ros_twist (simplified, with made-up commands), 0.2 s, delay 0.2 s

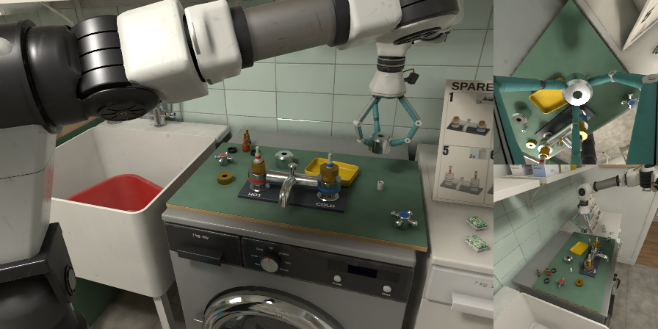R 248 -781 958, 0 2 -100, -94 34 1, 45, tips 0 -26 166, 27 16 173, -26 16 173. Base. Camera -461 -253 1383, 85 -21 -48, -27 -96 -6

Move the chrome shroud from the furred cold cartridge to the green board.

twist: {linear: {x: 0.014, y: -0.043, z: -0.154}, angular: {x: -0.02, y: -0.02, z: -0.06}}
gripper: {position: 0.031}
thumb: {thumb_x: 0.000, thumb_y: 0.000, thumb_z: 0.000}
index: {index_x: 0.000, index_y: 0.000, index_z: 0.000}
middle: {middle_x: 0.000, middle_y: 0.000, middle_z: 0.000}
cmd_vel: {linear: {x: 0.000, y: 0.000}, angular: {z: 0.00}}
